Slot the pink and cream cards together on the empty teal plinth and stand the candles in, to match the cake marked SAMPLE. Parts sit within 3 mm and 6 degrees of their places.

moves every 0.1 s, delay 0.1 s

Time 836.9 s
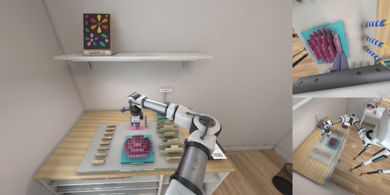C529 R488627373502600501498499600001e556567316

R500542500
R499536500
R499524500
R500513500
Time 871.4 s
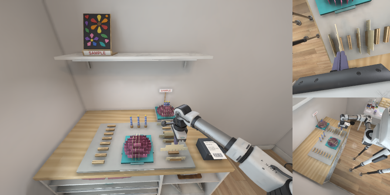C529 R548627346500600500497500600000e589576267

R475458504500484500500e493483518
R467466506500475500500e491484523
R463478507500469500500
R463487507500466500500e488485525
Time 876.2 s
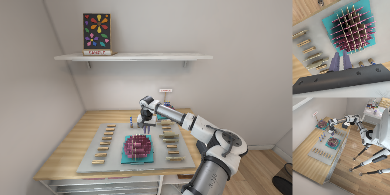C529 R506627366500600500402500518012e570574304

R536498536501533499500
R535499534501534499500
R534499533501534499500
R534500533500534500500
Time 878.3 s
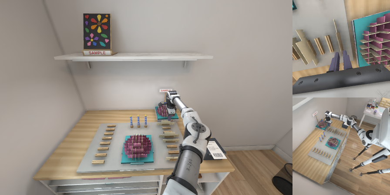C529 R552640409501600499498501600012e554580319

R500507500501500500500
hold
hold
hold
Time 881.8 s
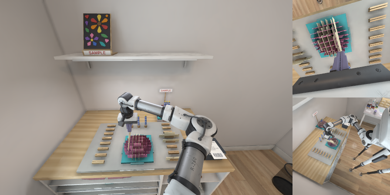C529 R476621362501600501400501498000e554571318

R500506500
hold
hold
hold
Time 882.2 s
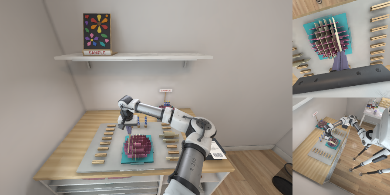C529 R476625362500600501400500498000e555573318

R500506500
R500512500
R500514500
R500513500
R500517500
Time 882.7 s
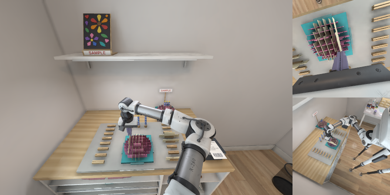C529 R476629362500600501400500498000e555574318

R500522500
R500520500
R500514500
R500506500
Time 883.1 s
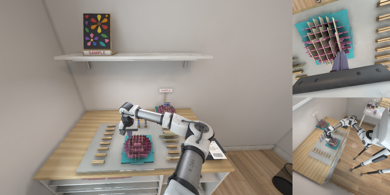C529 R476637362500600501400501498000e555578318

R500502500
hold
hold
R500500500500500500512
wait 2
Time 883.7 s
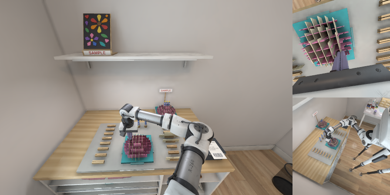C529 R476638362500600501400500498000e555579318

hold
hold
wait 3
R500493500
R500486500
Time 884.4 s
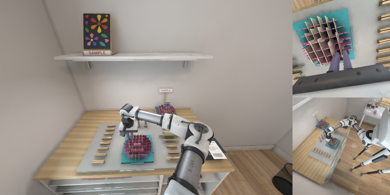C529 R476638362500600501400500498012e555579318

R500481500
R500479500e499492500
R502482501e501495499
R506486501500502500500
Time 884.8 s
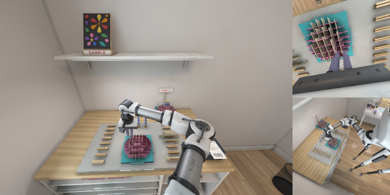C529 R476630362500600501400500498012e555575318

R518490504500507500500
R530491507500513500500
R542492510500520500500
R548495510500526500500
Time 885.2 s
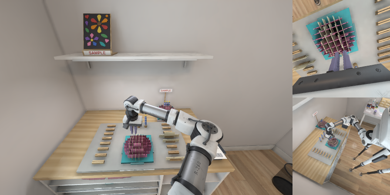C529 R485626364500600501401500511012e559574315

R550497510500531500500
R550498510500533500500
R549499511500534500500
R547500510499534500500
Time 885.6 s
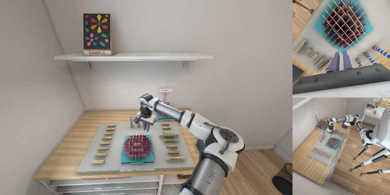C529 R506624368501600501415500553012e569573305

R546500510499534500500
R546501510500534499500
R548503511500534499500
R549506511500533500500
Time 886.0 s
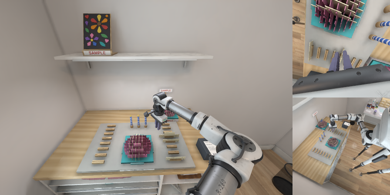C529 R525625372501600500451500587012e574572298

R549511511500530500500
R547516510501525500500e508510489
R539521508501518500500e506515493
R529524506500512500500
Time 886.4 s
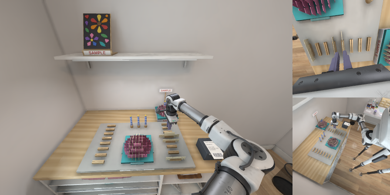C529 R545630376500600500489500599012e578574293

R516522504500506500500
R506516502
R501508500
hold
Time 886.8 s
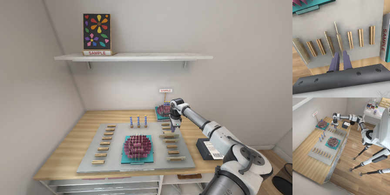C529 R551638377500600500497500600012e579579292

R500500500
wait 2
R504504501
R507509501
R506512501
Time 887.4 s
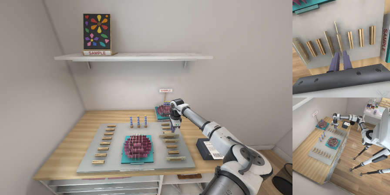C529 R552639378500600500497500600012e579580292

R502511501
R499507500
hold
R500500500
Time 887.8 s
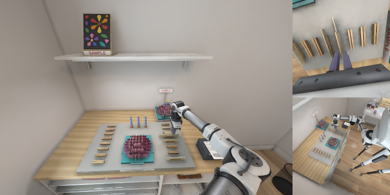C529 R553643378500600500497500600012e579582291

hold
R500500500500501500488
hold
R500500500500500500500
hold
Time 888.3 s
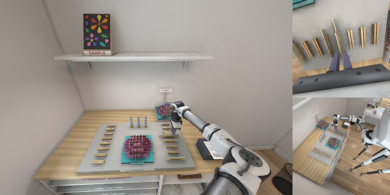C529 R553643378500600500498500600010e579582291

R500499500
R500494500
R500487500
R499475499
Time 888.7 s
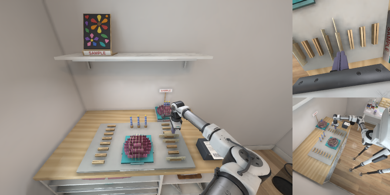C529 R553642378500600500497500600000e579581291

R496464499500498500500
R489456496500494500500
R480455494500488500500
R470462491500479500500
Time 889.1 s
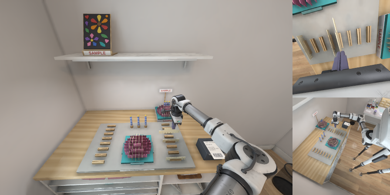C529 R551629377500600500494500600000e579575291

R464472489500471500500
R462482489500467500500
R464489489499466500500
R466495489499465500500
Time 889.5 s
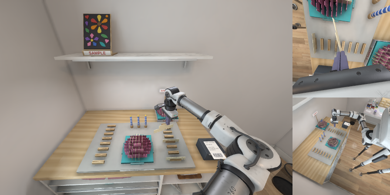C529 R538616373500600501458499591000e577568293

R467498490500465500500
R467500490500465500500
R466501490500465500500
R464502489500465500500
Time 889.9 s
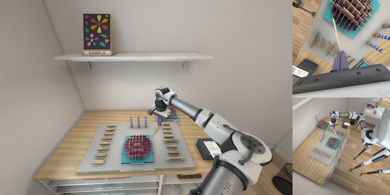C529 R523615369501600501419500559000e575568296

R463502488500465500500
R462504488499469500500
R464507489499474500500
R475515493500484501500
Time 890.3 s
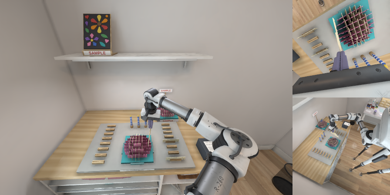C529 R508616364501600501401501513000e571570301

R487521496500492501500
R496521499
R499515500
R500508500
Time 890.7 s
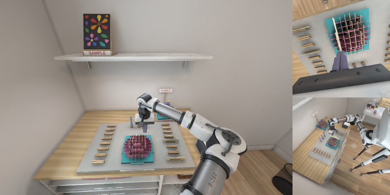C529 R501623362500600500400500497000e569574304

hold
hold
hold
R501506500
R501512500
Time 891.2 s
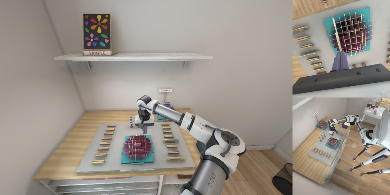C529 R501625362500600501400500498000e570575304

R501514501
R501513501e499509501
R500518500e501512502
R500522500e501514500
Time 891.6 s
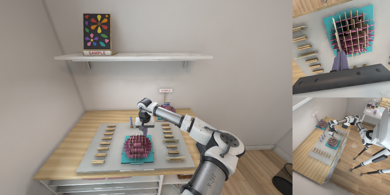C529 R501629362500600501400500498000e570577304

R500520500
R500515500
R500507500
hold
